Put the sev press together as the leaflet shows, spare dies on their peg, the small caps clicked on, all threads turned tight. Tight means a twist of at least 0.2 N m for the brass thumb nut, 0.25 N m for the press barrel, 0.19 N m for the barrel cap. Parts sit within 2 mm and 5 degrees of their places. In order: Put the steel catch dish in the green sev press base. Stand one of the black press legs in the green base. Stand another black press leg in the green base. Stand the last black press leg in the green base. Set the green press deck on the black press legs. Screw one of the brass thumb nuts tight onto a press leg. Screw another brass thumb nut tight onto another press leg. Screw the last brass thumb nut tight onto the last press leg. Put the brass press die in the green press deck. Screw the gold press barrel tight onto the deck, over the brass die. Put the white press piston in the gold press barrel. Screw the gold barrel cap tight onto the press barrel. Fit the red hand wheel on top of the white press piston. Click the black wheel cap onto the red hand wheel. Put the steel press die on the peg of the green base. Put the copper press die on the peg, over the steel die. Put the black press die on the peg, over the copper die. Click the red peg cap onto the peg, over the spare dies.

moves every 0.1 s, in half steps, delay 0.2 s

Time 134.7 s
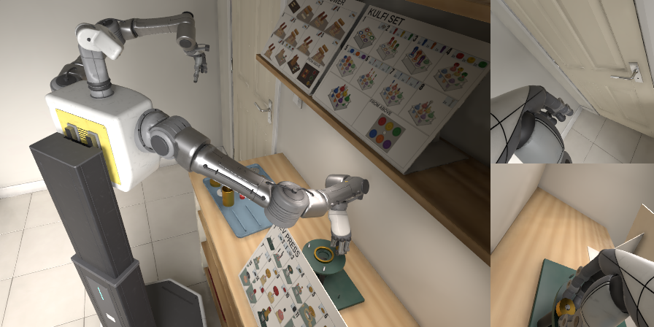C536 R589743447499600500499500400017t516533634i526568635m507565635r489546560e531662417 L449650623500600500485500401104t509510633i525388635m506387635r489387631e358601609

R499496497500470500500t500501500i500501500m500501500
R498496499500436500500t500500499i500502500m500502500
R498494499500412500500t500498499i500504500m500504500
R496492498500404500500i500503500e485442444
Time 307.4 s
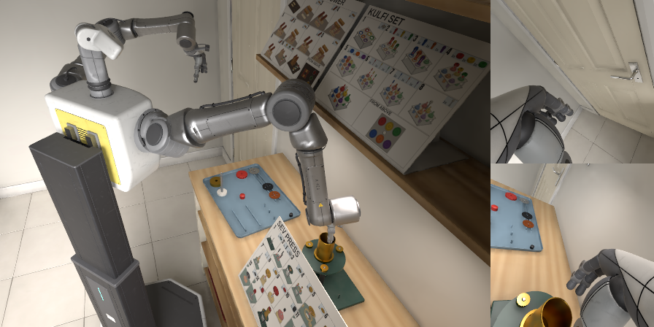C536 R575715442500600501526499597060t512513634i526588635m507589635r489543571e529590426 L449650623500600500485500401104t509510633i525388635m506387635r489387631e358600609

hold
hold
hold
R498496499
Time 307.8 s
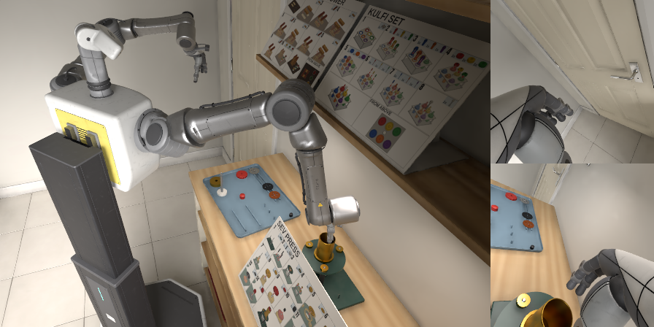C536 R575715443500600501526499597060t512513634i526588635m507589635r489543571e529590425 L449650623500600500485500401104t509510633i525388635m506387635r489387631e358600609

R497496496 B501501500
R499498493 B502502500
R498498490 B503504500
R501496489 B504505500
R500496487 B505506500
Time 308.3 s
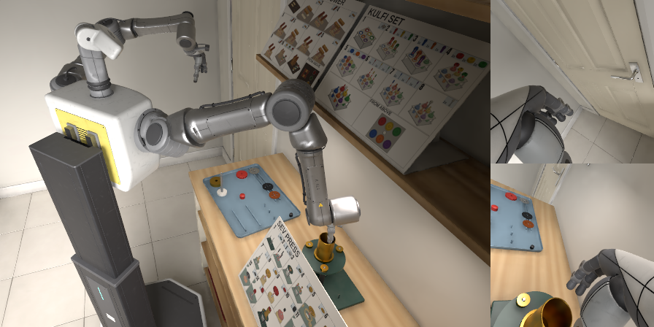C536 R575715442500600501526499597060t512513634i526588635m507589635r489543571e529590426 L449650623500600500485500401104t509510633i525388635m506387635r489387631e358600609

R502498483 B506507500
R504498480 B507508500
R504498475 B508509500
R504498475 B508510500
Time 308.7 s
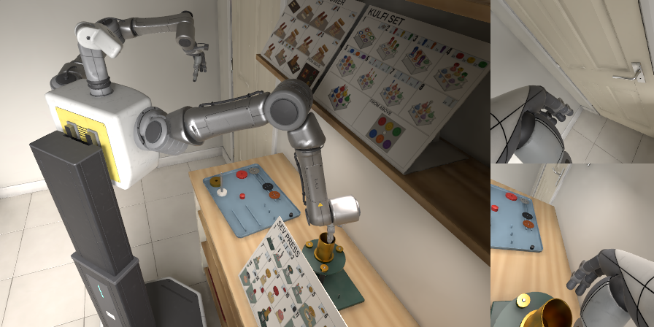C536 R575715443500600501526499597060t512513634i526588635m507589635r489543571e528591428 L448650626500600500485500401104t509510633i525388635m506387635r489387631e357600612

R505498473 B509510500
R506496472 B510511500
R507496470 B510512500
R509498471 B510513500
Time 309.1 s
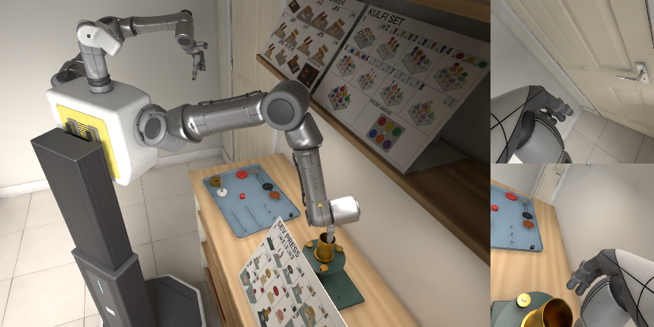C536 R575715443500600501526499597060t512513634i526588635m507589635r489543571e526592431 L446650631500600500485500401104t509510633i525388635m506387635r489387631e355600617

R507498470 B511513500
R507498465 B512513500
R509496466 B512513500
R509498466 B511513500
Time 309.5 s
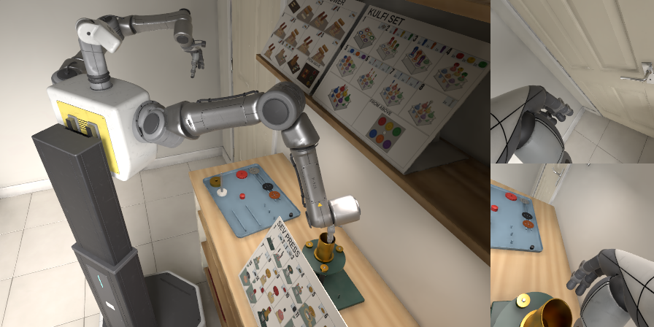C536 R575715443500600501526499597060t512513634i526588635m507589635r489543571e524595435 L444650637500600500485500401104t509510633i525388635m506387635r489387631e352600623

R508498468 B511513499
R508498468 B511513500
R506498467 B511513500
R507496470 B511513500
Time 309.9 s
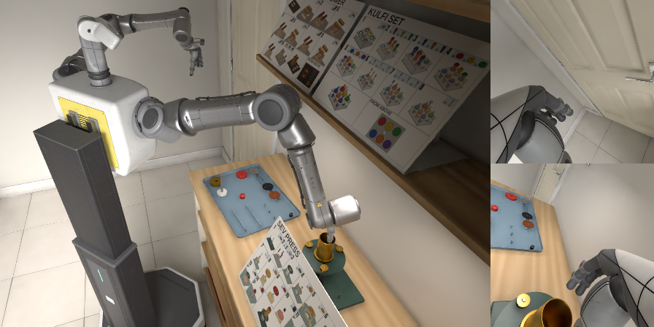C536 R575715443500600501526499597060t512513634i526588635m507589635r489543571e522598438 L442650644500600500485500401104t509510633i525388635m506387635r489387631e350600630

R506496472 B511512500
R505498473 B510511500
R507498474 B509510500
R504498475 B508510500
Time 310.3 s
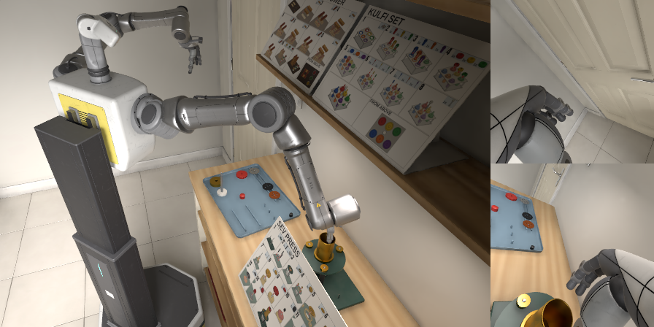C536 R575715443500600501526499597060t512513634i526588635m507589635r489543571e519601441 L439650651500600500485500401104t509510633i525388635m506387635r489387631e348600636

R503498477 B507509500
R501498480 B506508500
R502498483 B506506500
R502496488 B505505500
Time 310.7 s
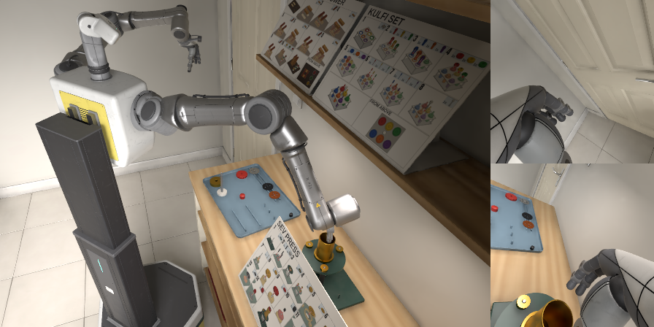C536 R575715443500600501526499597060t512513634i526588635m507589635r489543571e516604443 L437650655500600500485500401104t509510633i525388635m506387635r489387631e346600641

R500496491 B504504500
R499498493 B502503500
R497498494 B501502500
hold
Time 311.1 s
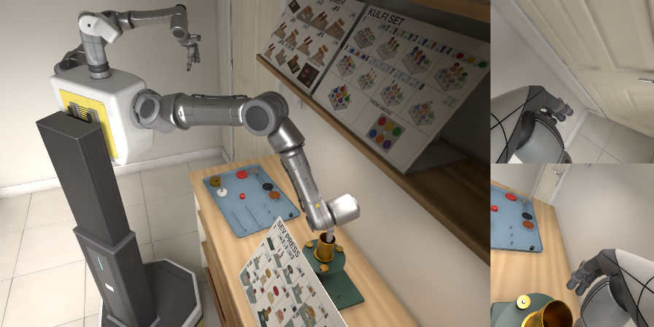C536 R575715443500600501526499597060t512513634i526588635m507589635r489543571e515606444 L436650659500600500485500401104t509510633i525388635m506387635r489387631e345600644

hold
hold
hold
R481500519500476500500t500501500i500499500m500499500
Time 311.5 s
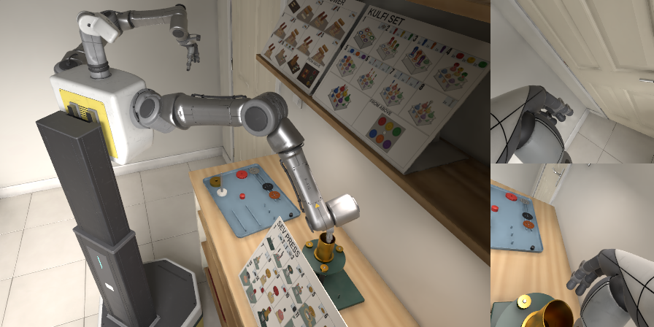C536 R575715443500600501526499597060t512513634i526588635m507589635r489543571e515606444 L436650659500600500485500401104t509510633i525388635m506387635r489387631e345600645

R461502538500448500500t501505500i500495500m500496500
R441504559500422500500t501508500i500492500m500492500
R429506573500404500500t502510500i500490500m500490500
R424506579500396500500t502511500i500489500m500489500
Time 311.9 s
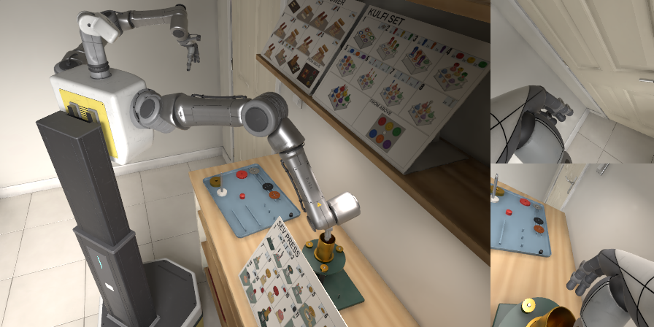C536 R571716447500600501510499600057t513514634i526587635m507588635r489543571e515606445 L436650659500600500485500401104t509510633i525388635m506387635r489387631e345600645

R421506580501392503500t502510500i500489500m500489500
R420506582501392503500t501508500i500495500m500495500
R421506580501392503500t500502500i500496500m500495500
R420504582501390503500t500502500
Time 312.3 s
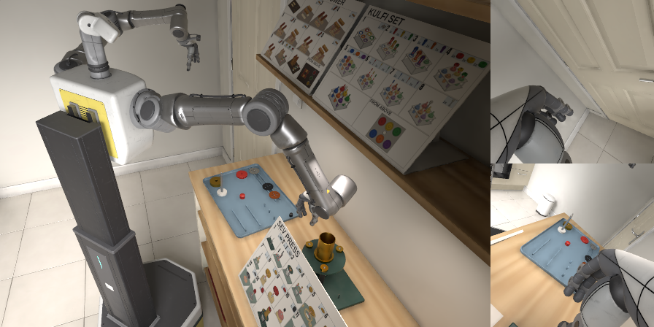C536 R557718462500600500442500582031t515526634i526573635m507574635r489543571e516606446 L436650659500600500485500401104t509510633i525388635m506387635r489387631e345600645

R419504579501392503500m500499500
R421506580499392502500t501510498i499495499m500496499r500500498
R421508580499392502500t500501500i499500500m500499500r499500500
R424506582500392500500t500504499i499498499m500497499r500500499
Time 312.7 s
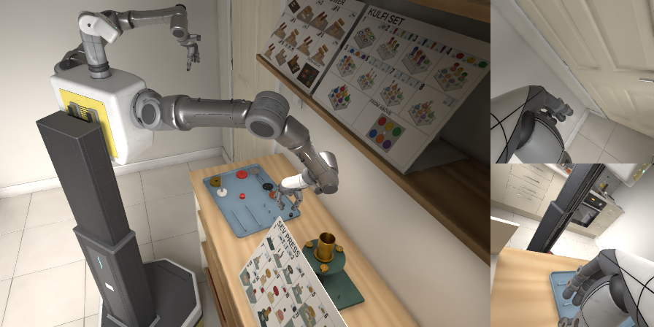C536 R541720479500600500402500519023t515530634i526570635m507570635r489543571e517609447 L436650659500600500485500401104t509510633i525388635m506387635r489387631e345600645

R424506582500392500500t499496501i500503500m500502500r500500501
R424508582500392500500m500502501
R423508584497392501500i501502501m500502501
R421508585498392499500
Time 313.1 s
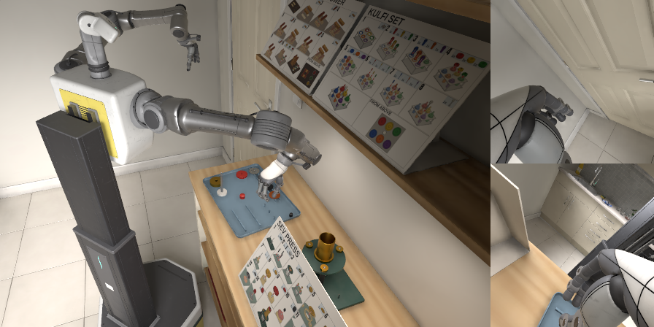C536 R526722495500600500416500445017t516534633i525568635m507568634r489543571e521624449 L436650659500600500485500401104t509510633i525388635m506387635r489387631e345600645

R423508586500392500500e529580599
R421508585500392500500e532548623
R422508583500392500500e529524645
R420508582500392500500e524510655
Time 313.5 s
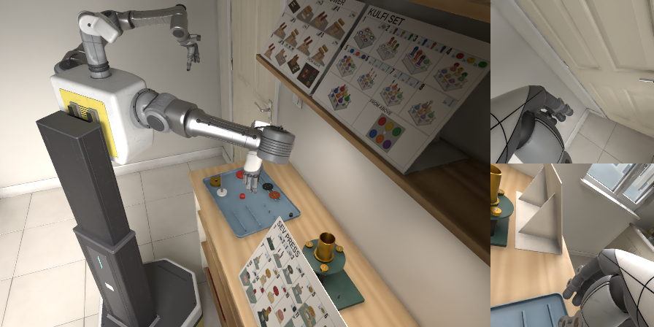C536 R511725512500600500478500402022t515531634i526570636m507570635r489543571e526643463 L436650659500600500485500401104t509510633i525388635m506387635r489387631e345600644

R421506580500392500500e512498669
R421506580500394500500e499486681
R424508579500396500500e480468694
R425508578500396500500e460456698
